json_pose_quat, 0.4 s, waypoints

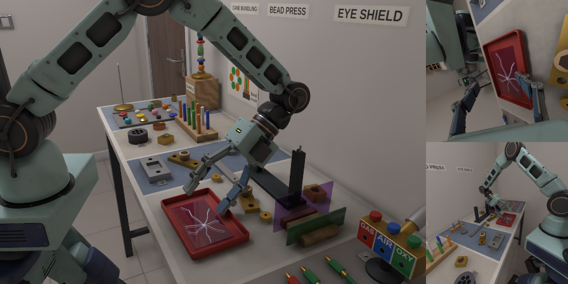R 392 -7 65, -64 -30 -70, 64 30 -71, 95. Base. Camera 399 -592 461, 1 91 -41, 100 -2 -1
{"arm": {"position": [0.392, -0.007, 0.065], "rotation": [0.206, -0.496, -0.779, 0.324], "gripper": 0.095}, "base": [0.000, 0.000, 0.000]}

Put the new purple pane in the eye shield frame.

{"arm": {"position": [0.394, -0.006, 0.073], "rotation": [0.205, -0.497, -0.780, 0.321], "gripper": 0.094}}
